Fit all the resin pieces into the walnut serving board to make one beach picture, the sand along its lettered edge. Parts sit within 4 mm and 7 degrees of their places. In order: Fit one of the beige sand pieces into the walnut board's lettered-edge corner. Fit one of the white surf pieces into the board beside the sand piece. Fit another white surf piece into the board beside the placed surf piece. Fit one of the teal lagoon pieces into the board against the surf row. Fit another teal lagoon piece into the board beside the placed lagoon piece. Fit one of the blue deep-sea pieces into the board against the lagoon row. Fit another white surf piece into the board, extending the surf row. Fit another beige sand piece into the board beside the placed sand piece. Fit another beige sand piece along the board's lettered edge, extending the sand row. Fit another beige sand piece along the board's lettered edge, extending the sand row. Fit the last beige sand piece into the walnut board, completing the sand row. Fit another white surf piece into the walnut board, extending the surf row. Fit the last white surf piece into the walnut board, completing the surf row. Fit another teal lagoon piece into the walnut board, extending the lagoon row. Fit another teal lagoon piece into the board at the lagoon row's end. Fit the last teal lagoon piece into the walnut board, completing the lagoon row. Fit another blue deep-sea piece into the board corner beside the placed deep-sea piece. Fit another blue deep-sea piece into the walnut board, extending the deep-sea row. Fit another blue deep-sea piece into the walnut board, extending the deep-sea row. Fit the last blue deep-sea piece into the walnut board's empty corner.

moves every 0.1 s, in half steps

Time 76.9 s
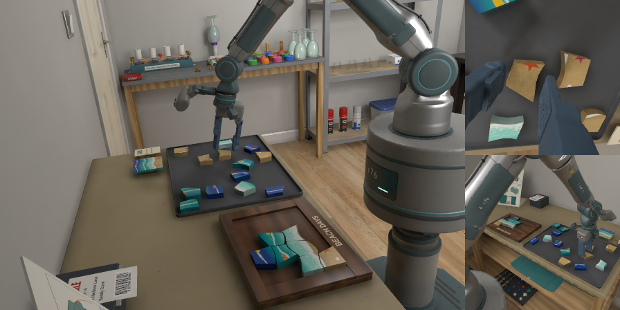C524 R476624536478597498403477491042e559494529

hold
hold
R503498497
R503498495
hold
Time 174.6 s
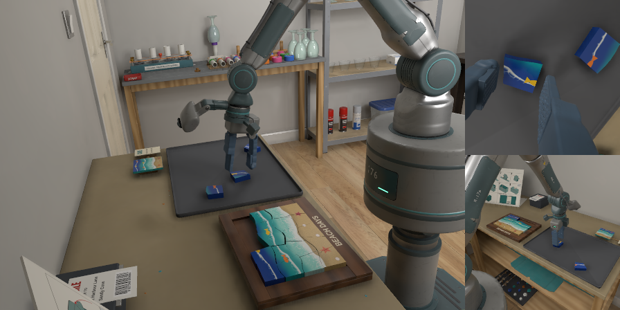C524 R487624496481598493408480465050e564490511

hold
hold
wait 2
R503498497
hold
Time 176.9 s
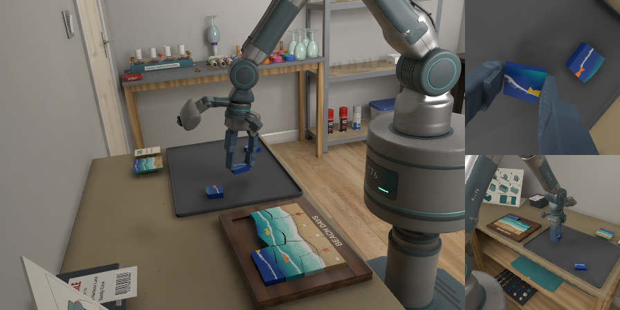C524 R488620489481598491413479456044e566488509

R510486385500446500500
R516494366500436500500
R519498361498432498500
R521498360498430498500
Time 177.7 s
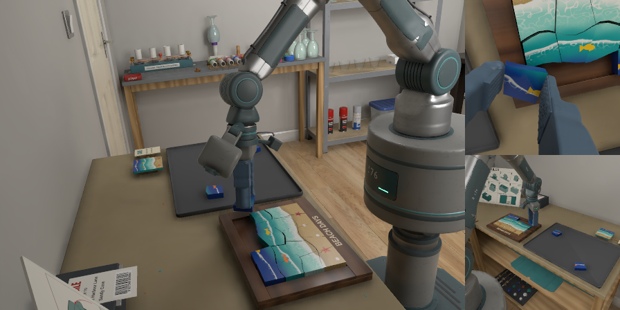C524 R497619433498598481490481402044e565497486

R527498380498430498500
R525500390498432500500
R524502403498438500500
R517506429498454498500
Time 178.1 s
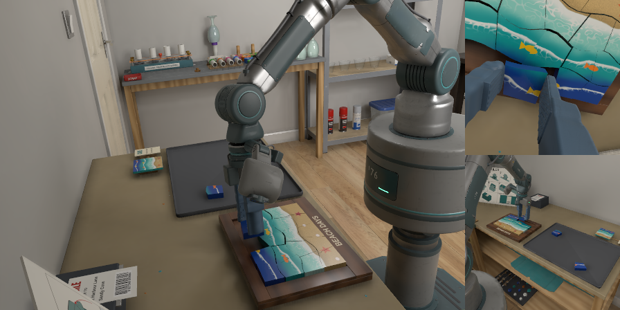C524 R502620410507598482536481409044e563505473

R511506457498472498500
R504502483498488500500
hold
R500496502500500500500
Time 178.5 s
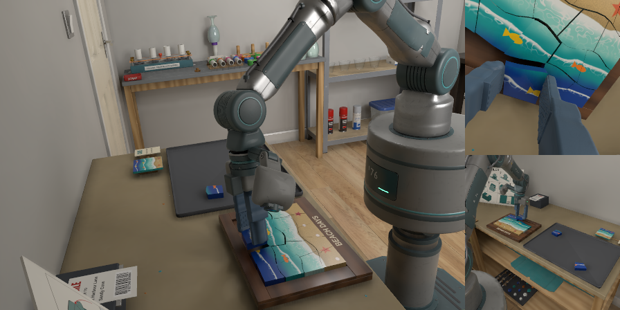C524 R503621406508598482543480412044e563509470

hold
hold
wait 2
R501498504
R501496506
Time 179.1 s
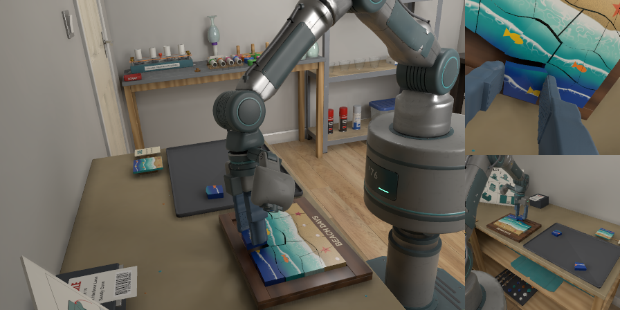C524 R503621406509598482543480412044e563509469

hold
hold
hold
R500498502
R503502503500498500500
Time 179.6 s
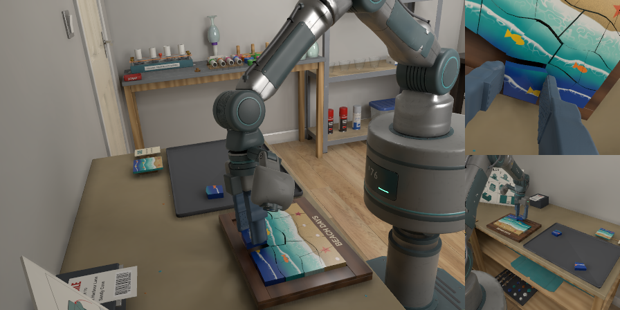C524 R503621407509598482543480412044e563509470

R503506503
R503508503
R503508503
R504506501
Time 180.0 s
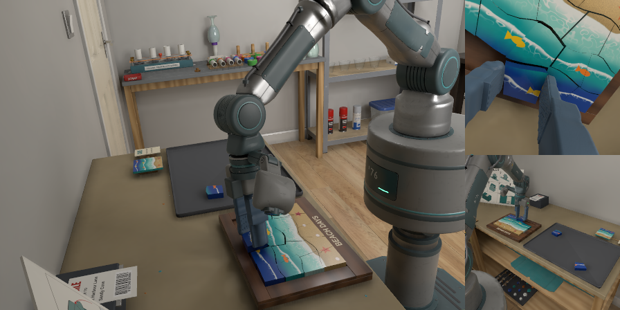C524 R503623407509598482544480412044e562510469

R508504500
R510504500
R506506501
R502506502
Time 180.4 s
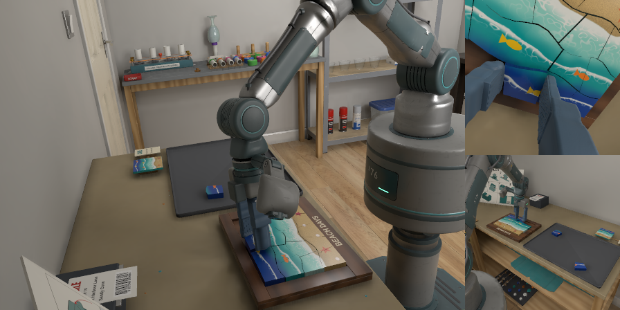C524 R504625407509598482544480412044e562510469

R500504502
R500498502500500500510
R500496502
hold
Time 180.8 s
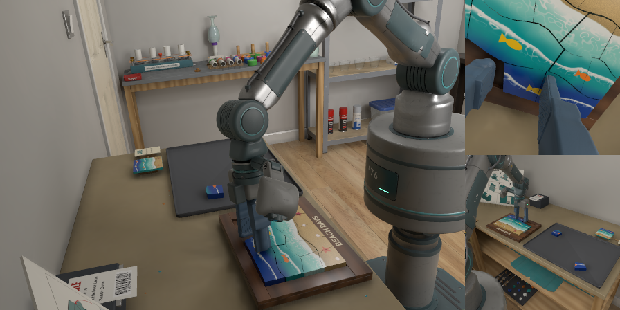C524 R504625406509598482544480412054e562511469

hold
hold
R500498502500500500492
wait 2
R502496502
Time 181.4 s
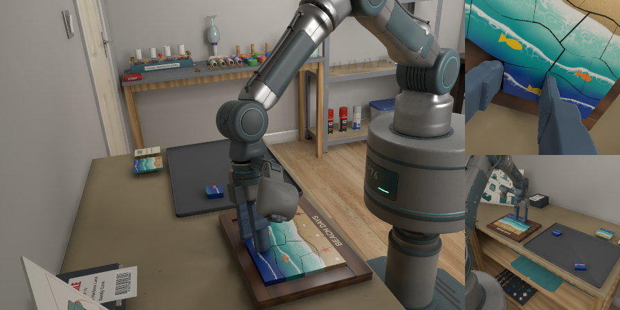C524 R504626406509598482544480412046e562511468

hold
hold
hold
R501484504
R501472506498500500494
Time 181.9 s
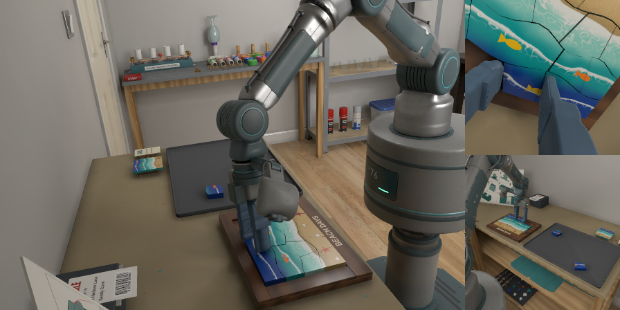C524 R504625406509598482544480412046e562510469

R500470518498504500500
R500480539500510500500
R499486572500520500500
R499492600498528500500
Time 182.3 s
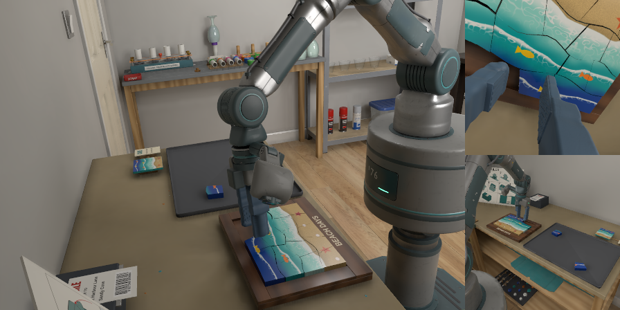C524 R504621414508598481537480409040e564504474

R498494621498534500500
R499496629500538498500
R498498631500538498500
R496498634500538500500
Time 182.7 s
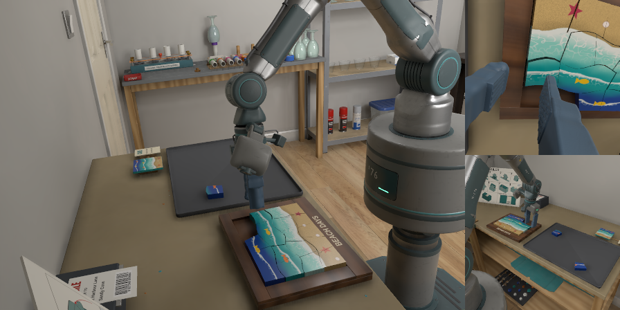C524 R503620440503598478511478403040e566494488

R497498636500536500500
R497498636500536500500
R495498636500536500500
R495496636502538500500
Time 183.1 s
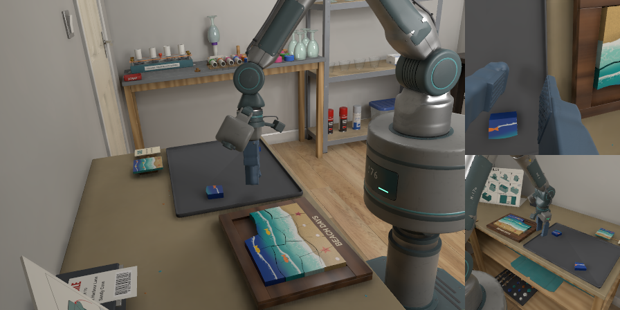C524 R501620469497597477485477404040e568488503

R493498639502538500500
R493498639500538502500
R494498642500536502500
R494496642502536500500
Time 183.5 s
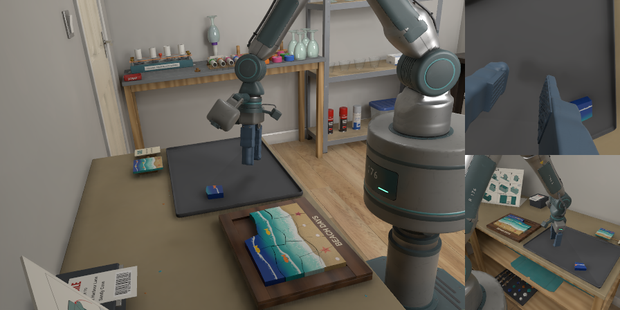C524 R499620499490597478459476412040e569485517

R494498644502538500500
R494500644502538502500
R496502640502536502500
R497506628502532500500
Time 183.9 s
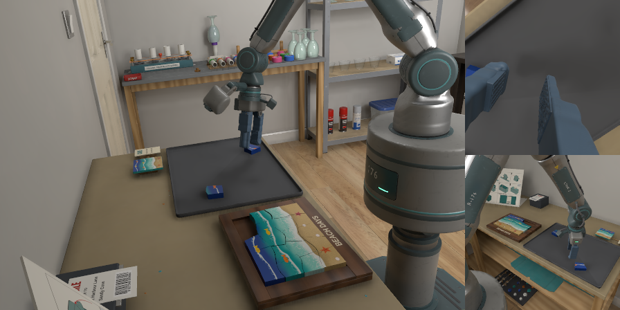C524 R498620529484597481437476426040e570485531

R498514595502524500500
R499518560502516502500
R498512527
R500504510
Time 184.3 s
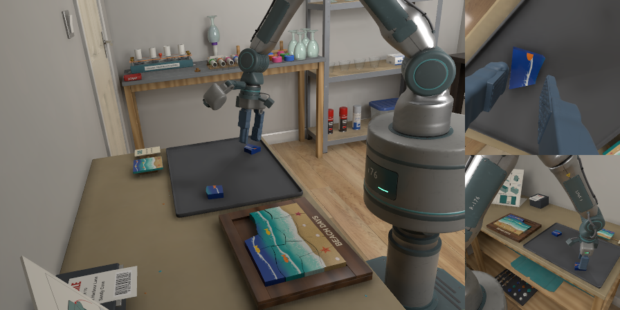C524 R497623544482597484428476435040e569487537

hold
hold
hold
hold
R501498496
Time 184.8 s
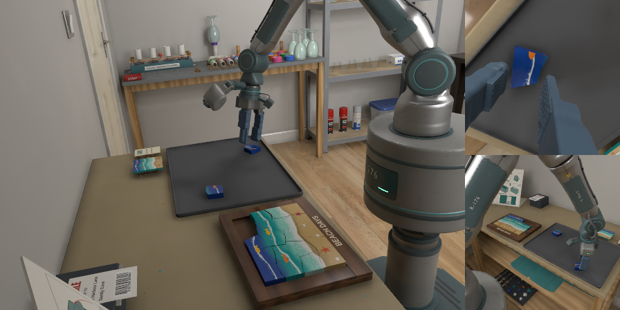C524 R497624544482597484428476435040e569487538

R503498493
hold
hold
hold
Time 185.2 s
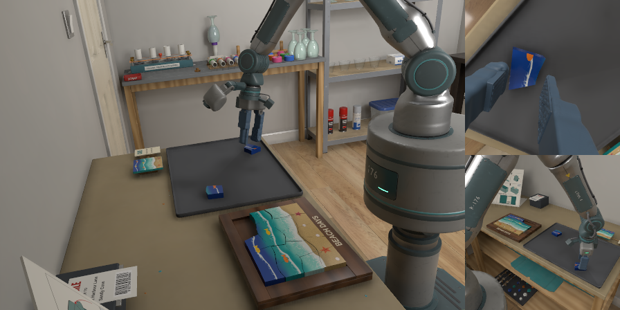C524 R497624543482597484428476435040e569487537

R500510502
R500522502
R500522502
R502514500
